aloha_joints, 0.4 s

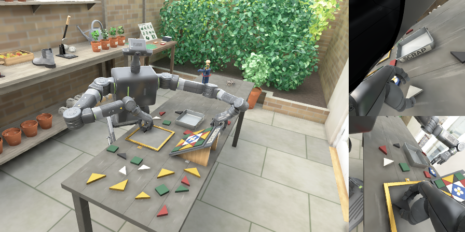R joints 85 40 -77 135 79 -63 9, 312 -13 24, 0 0 -100, 9 100 0, 22, tips 16 27 124, 24 64 126, 6 63 126, -10 43 56, -22 41 51. L joints 89 57 -70 57 113 -115 -115, 481 435 37, 0 0 -100, 54 84 -1, 44, tips 15 -17 124, 23 -76 125, 6 -76 125, -10 -40 66, -21 -39 60. Torso joints 181. Base. Camera 1507 -431 823, -78 40 -48, 42 90 7
[1.555, 0.997, -1.224, 1.003, 1.969, -2.009, -2.000, 0.46, 0.015, -0.017, 0.124, 0.023, -0.076, 0.125, 0.006, -0.076, 0.125, -0.010, -0.040, 0.066, -0.021, -0.039, 0.060, 1.480, 0.696, -1.352, 2.352, 1.373, -1.108, 0.155, 0.22, 0.016, 0.027, 0.124, 0.024, 0.064, 0.126, 0.006, 0.063, 0.126, -0.010, 0.043, 0.056, -0.022, 0.041, 0.051, 0.181, 0.000, 0.000, 0.000]

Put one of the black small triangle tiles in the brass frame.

[1.551, 0.998, -1.223, 1.009, 1.969, -2.004, -1.996, 0.44, 0.015, -0.020, 0.124, 0.023, -0.073, 0.125, 0.006, -0.074, 0.125, -0.011, -0.040, 0.066, -0.021, -0.039, 0.060, 1.479, 0.696, -1.352, 2.352, 1.372, -1.107, 0.154, 0.07, 0.017, 0.039, 0.122, 0.023, 0.058, 0.124, 0.006, 0.058, 0.124, -0.011, 0.043, 0.056, -0.021, 0.041, 0.051, 0.181, 0.000, 0.000, 0.000]
